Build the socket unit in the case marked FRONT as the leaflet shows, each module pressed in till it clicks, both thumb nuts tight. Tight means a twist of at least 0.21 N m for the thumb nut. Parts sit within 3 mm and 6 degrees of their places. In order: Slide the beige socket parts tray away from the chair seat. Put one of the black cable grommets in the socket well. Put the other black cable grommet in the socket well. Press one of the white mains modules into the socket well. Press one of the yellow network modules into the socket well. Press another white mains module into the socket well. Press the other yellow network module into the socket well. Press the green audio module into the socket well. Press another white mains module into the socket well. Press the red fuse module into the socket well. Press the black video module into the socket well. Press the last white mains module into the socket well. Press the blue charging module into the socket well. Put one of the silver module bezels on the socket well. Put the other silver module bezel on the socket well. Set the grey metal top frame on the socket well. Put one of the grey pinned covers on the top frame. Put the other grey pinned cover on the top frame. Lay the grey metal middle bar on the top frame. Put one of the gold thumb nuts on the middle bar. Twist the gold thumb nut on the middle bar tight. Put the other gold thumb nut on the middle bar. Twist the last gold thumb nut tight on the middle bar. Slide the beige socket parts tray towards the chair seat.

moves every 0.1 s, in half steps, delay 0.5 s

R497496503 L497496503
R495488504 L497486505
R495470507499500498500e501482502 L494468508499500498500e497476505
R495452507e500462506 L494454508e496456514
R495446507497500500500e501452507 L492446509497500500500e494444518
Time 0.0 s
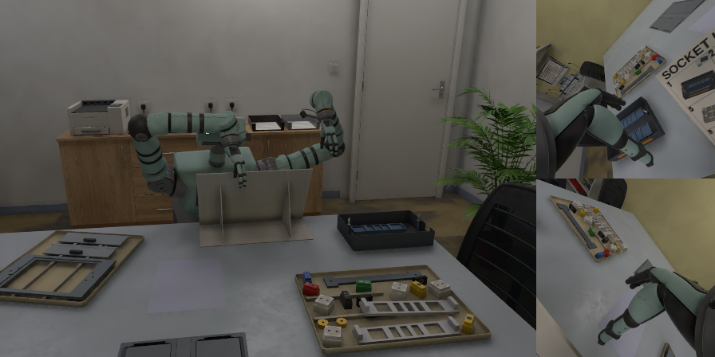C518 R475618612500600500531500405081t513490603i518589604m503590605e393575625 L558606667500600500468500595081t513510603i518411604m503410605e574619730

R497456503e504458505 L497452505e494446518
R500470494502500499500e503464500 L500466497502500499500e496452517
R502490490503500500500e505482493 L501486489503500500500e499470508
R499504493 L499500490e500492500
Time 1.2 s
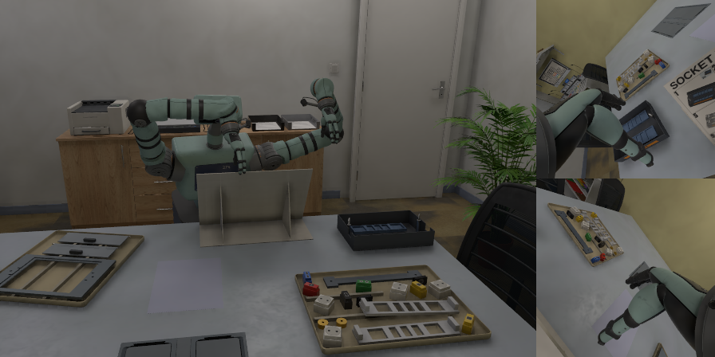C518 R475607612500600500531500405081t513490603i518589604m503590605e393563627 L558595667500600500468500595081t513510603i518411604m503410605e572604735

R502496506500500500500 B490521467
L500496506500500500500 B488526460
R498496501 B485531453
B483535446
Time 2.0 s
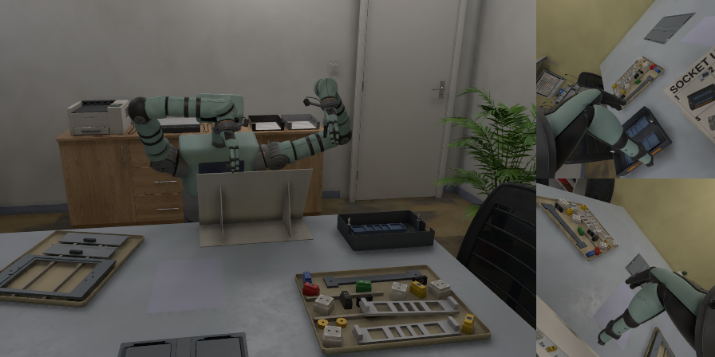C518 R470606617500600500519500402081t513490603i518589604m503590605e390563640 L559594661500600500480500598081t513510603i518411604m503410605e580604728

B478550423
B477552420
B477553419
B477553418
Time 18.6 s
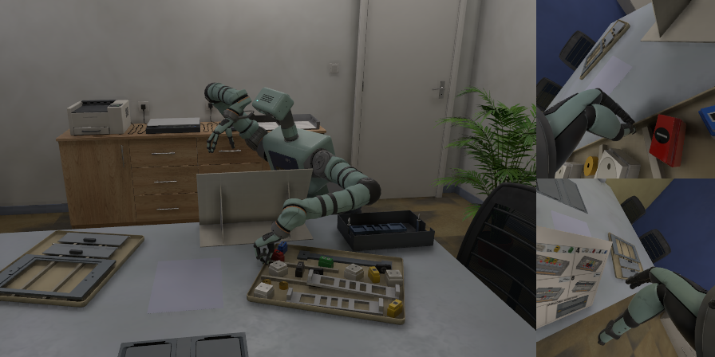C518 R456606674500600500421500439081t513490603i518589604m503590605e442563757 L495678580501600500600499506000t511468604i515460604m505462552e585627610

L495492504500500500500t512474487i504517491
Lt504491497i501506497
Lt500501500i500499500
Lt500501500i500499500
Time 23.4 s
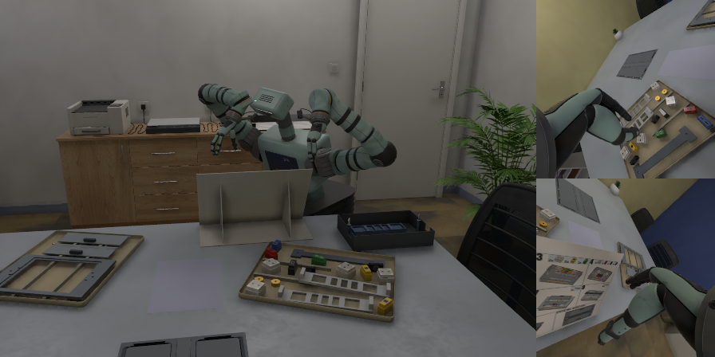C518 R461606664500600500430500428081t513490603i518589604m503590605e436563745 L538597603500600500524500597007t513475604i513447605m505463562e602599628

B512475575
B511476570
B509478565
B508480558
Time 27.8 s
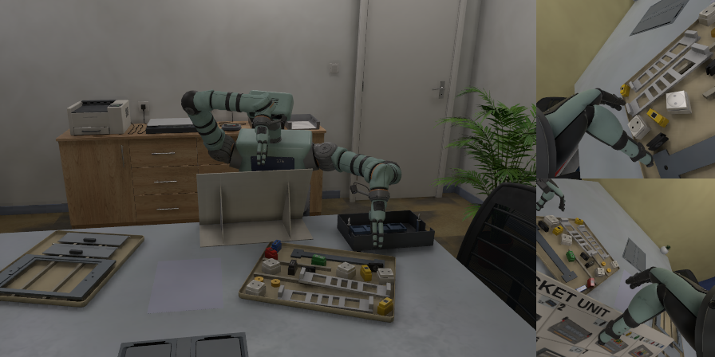C518 R496606635500600500486500401081t513490603i518589604m503590605e429563685 L583652568500600500509500600081t513511603i518411604m503411606e615626657

L500508503t500488500i500511500m500513500
L500510503t500488500i500511500m500512500
L501510504t500486500i500512500m500512500
L503508503t500488500i500512500m500512500
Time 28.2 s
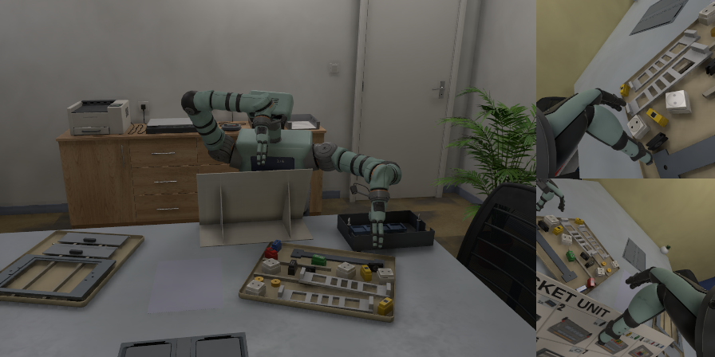C518 R496606635500600500486500401081t513490603i518589604m503590605e429563685 L583652568500600500509500600080t513507604i518415605m503415605e615626657

L501508504t500489500i500505500m500511500
L501510504t500497500i500506500m500505500
L501508504t500497500m500504500
L501508504m500501500
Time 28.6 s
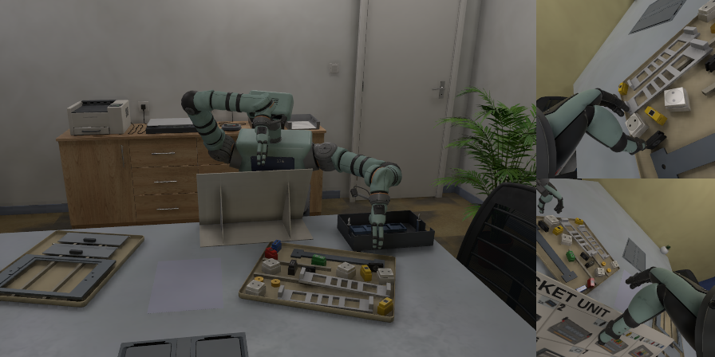C518 R496606635500600500486500401081t513490603i518589604m503590605e429563685 L584655569500600500509500600050t513492604i518430606m503430605e616627658

L501508504t501488497i500509498m500505499
L500508503t500499500i500502500m500501500
L500510503i500499500
L501510504t500504501
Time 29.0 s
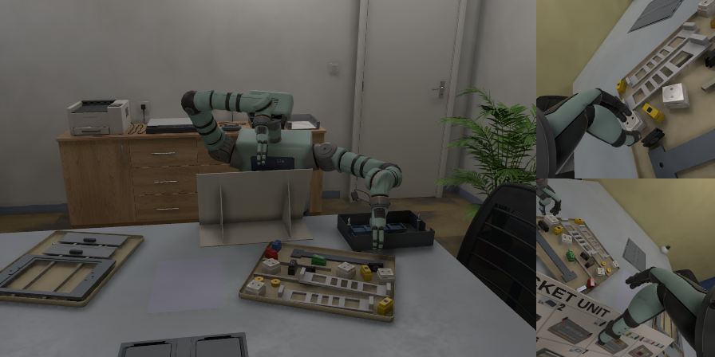C518 R496606635500600500486500401081t513490603i518589604m503590605e429563685 L584658569500600500509500600026t513480605i518440606m503442605e617628659

L501508504
L501508504500498500500
L501510504
L501510504
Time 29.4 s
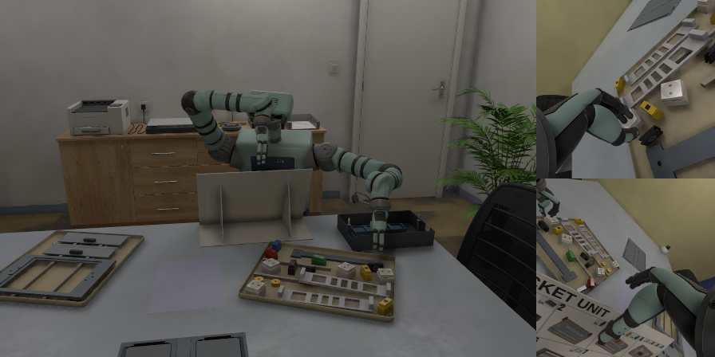C518 R496606635500600500486500401081t513490603i518589604m503590605e429563685 L585661569500600500509500600014t513473603i518448605m503445605e617629659

L501508504
L500508503
L500508503
L501508504
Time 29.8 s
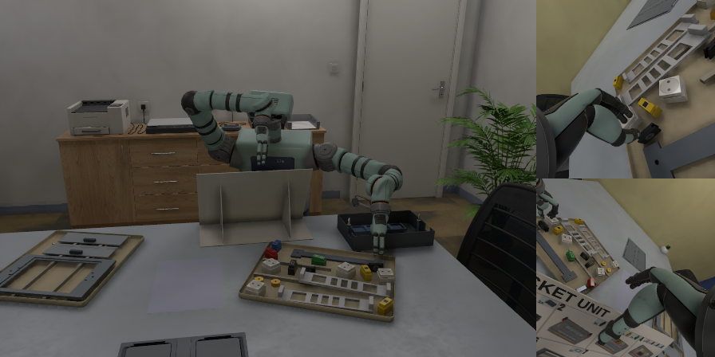C518 R496606635500600500486500401081t513490603i518589604m503590605e429563685 L585664569500600500508500600021t513477604i518444605m503444605e618631660

L501510504
L501514504
L500522503
L500532503
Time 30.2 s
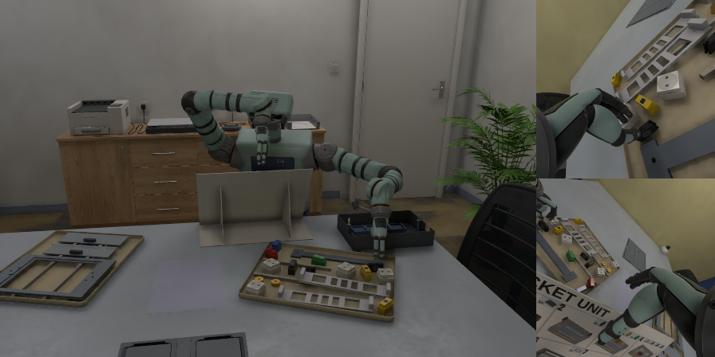C518 R496606635500600500486500401081t513490603i518589604m503590605e429563685 L586667570500600500508500600021t513477604i518444605m503444605e618632660

L500530503
L498514501
hold
L498496504
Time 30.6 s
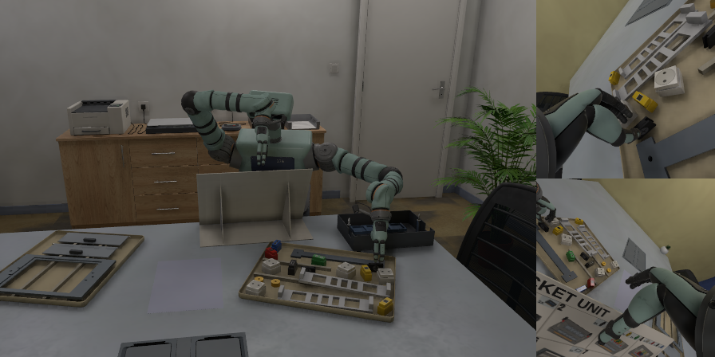C518 R496606635500600500486500401081t513490603i518589604m503590605e429563685 L586670570500600500508500600021t513477604i518444605m503444605e618633661

hold
hold
hold
hold
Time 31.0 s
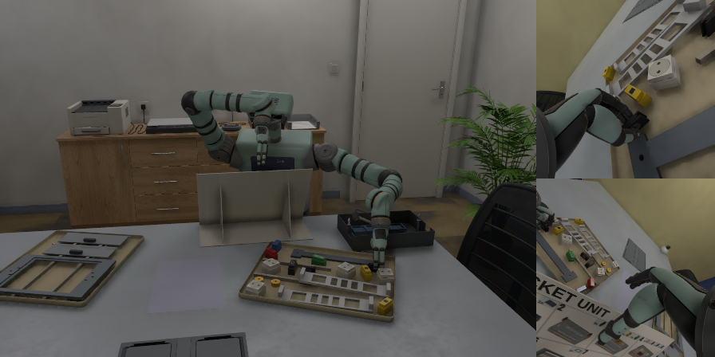C518 R496606635500600500486500401081t513490603i518589604m503590605e429563685 L587676570500600500508500600021t513477604i518444605m503444605e618636661

hold
L498494501
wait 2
L500498503t500498500i500502500m500502500
Lt500495500i500505500m500505500
L498498504
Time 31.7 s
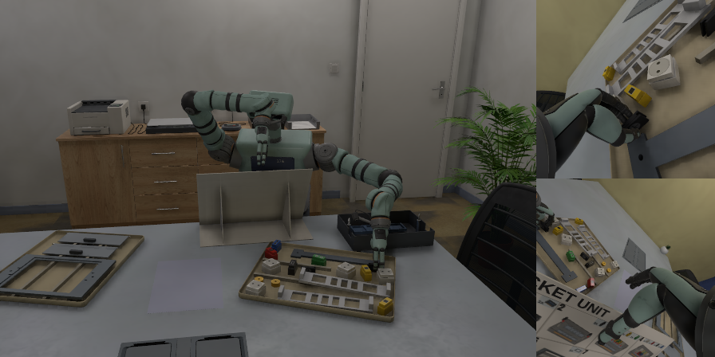C518 R496606635500600500486500401081t513490603i518589604m503590605e429563685 L586676570500600500508500600021t513477604i518444605m503444605e618636661

Lt500496500i500505500m500505500
Lt500496500i500505500m500505500
Lt500496500i500505500m500505500
Lt500501500m500501500
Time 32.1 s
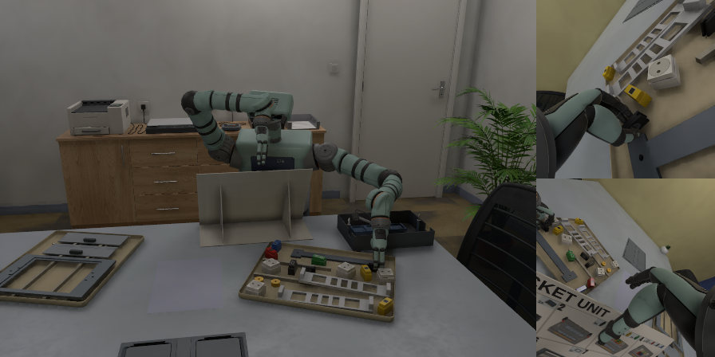C518 R496606635500600500486500401081t513490603i518589604m503590605e429563685 L587676570500600500508500600020t513477604i518444605m503445605e618636661

Lt500494498i500504498m500502499
Lt501487495i499507496m500503497
L498492501t502481493i499510496m500505497
L498464501
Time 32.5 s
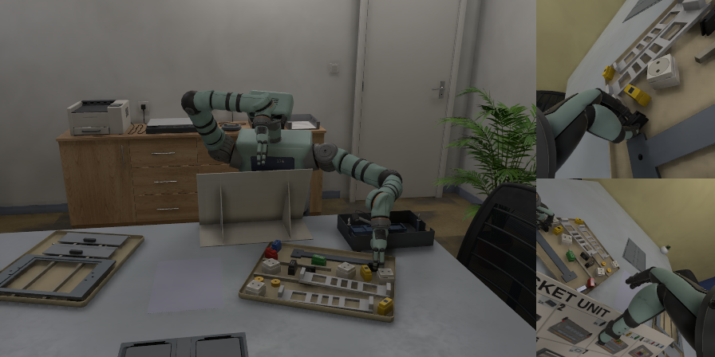C518 R496606635500600500486500401081t513490603i518589604m503590605e429563685 L587677570500600500508500600010t513473605i518450606m503450606e618636662

L498434504m501506498
L496406511i499511496
L494394518500504500500t501484494
L490418532500524500500
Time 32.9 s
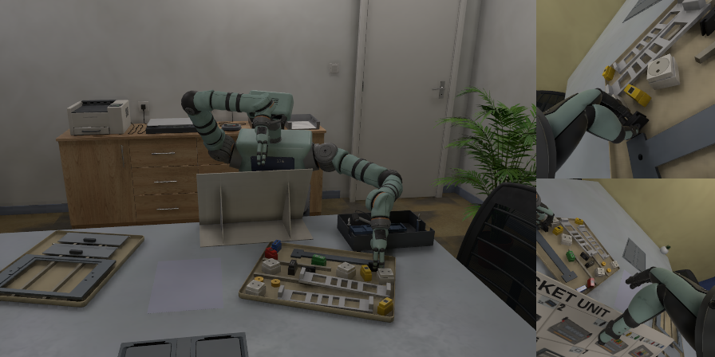C518 R496606635500600500486500401081t513490603i518589604m503590605e429563685 L587677570500600500508500600008t513472604i518451605m503451605e618636662

L486454546500546500500
L483478557500558500500
L481490564500560500500
L480496569500562500500
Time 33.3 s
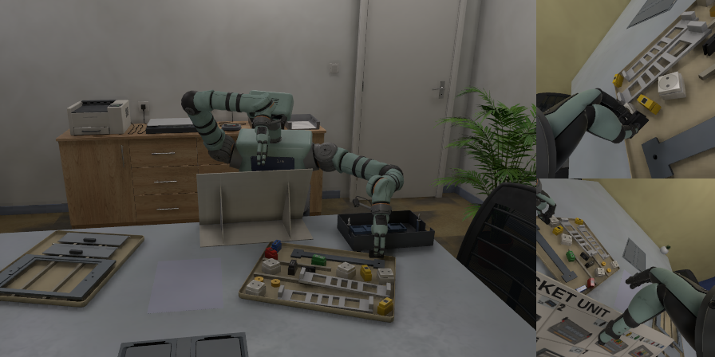C518 R496606635500600500486500401081t513490603i518589604m503590605e429563685 L586661571500600500508500600007t513471604i517451605m504451605e619631661

L479498571501562502500
L479498571503562500500
L479498571503562500500
L478498569501562502500
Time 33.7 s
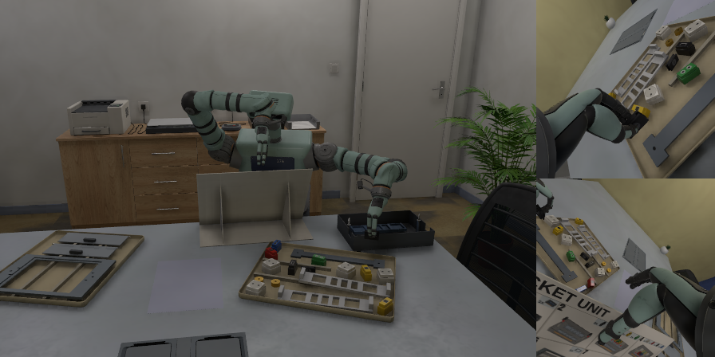C518 R496606635500600500486500401081t513490603i518589604m503590605e429563685 L583653581500600499542500591007t513471604i517451605m504451605e623626666

L479498568501562502500
L481502561503560500500
L484510553503556500500
L488530539501536502500
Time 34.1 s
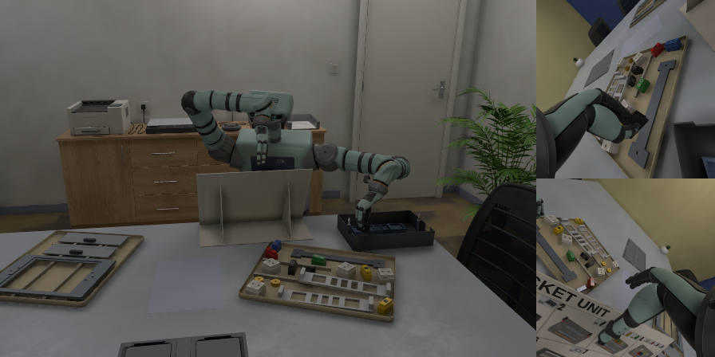C518 R496606635500600500486500401081t513490603i518589604m503590605e428563685 L579652596501600499578500563007t513471604i517451605m504451605e628626673

L491546526
L495532515
hold
L498498504
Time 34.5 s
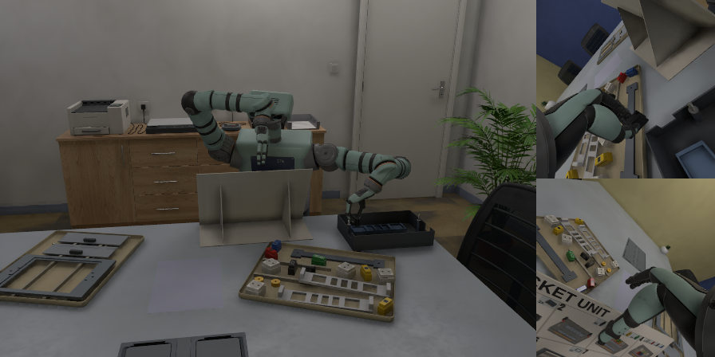C518 R496606635500600500486500401081t513490603i518589604m503590605e429563685 L575653610500600499597500523007t513471604i517451605m504451605e630626676

hold
hold
L501498507497502500500
L500500513493502501500
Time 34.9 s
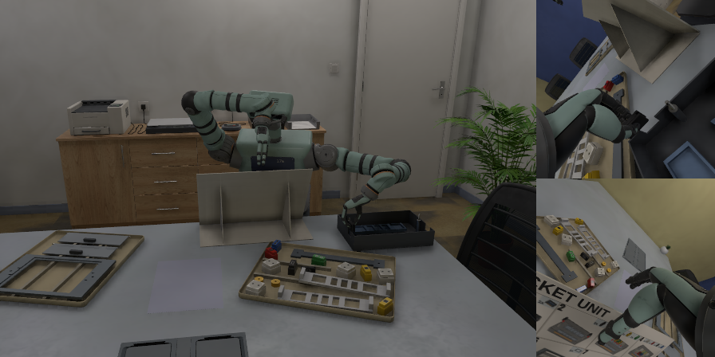C518 R496606635500600500486500401081t513490603i518589604m503590605e429563685 L574660614500600500599500512007t513471604i517451605m504451605e631630677

L499500514491502502500
L500500513491502502500
L502502514491502502500
L499502514491502502500
L498500510493502501500t500485494
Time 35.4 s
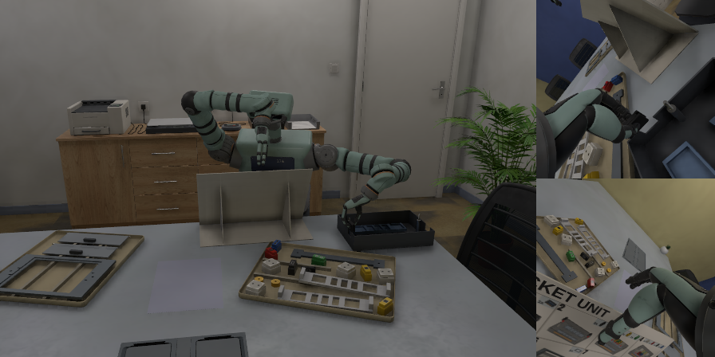C518 R496606635500600500486500401081t513490603i518589604m503590605e429563685 L574661615500600498599501511007t513471604i517451605m504451605e631630678

L497502505
L500502503
L500502503
L500500503
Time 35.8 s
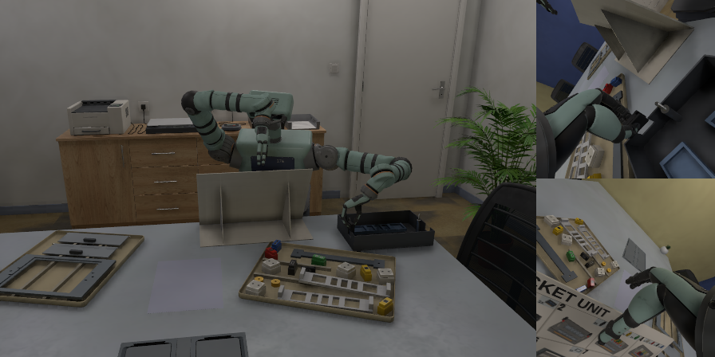C518 R496606635500600500486500401081t513490603i518589604m503590605e429563685 L574662617498600492599503510007t513471604i517451605m504451605e634629682

L498500504
L497500505
L498500507
L500500506503500500500
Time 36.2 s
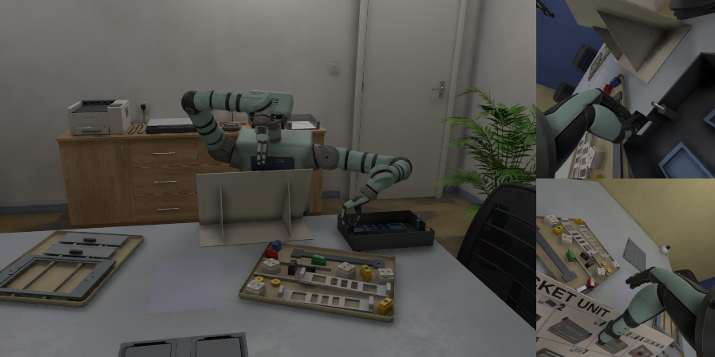C518 R496606635500600500486500401081t513490603i518589604m503590605e429563685 L574663618497599489600504509007t513471604i517451605m504451605e635629684

L500502503504500499500
L500506500508500501500
L499506498511500501500
L499506498511500501500
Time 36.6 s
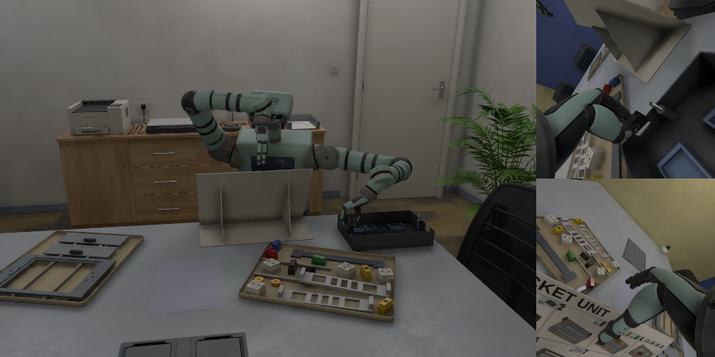C518 R496606635500600500486500401081t513490603i518589604m503590605e429563685 L574664618497599489600504509007t513471604i517451605m504451605e635630684

L500508500508500501500
L500508500504500502500
L498506501
L500506503
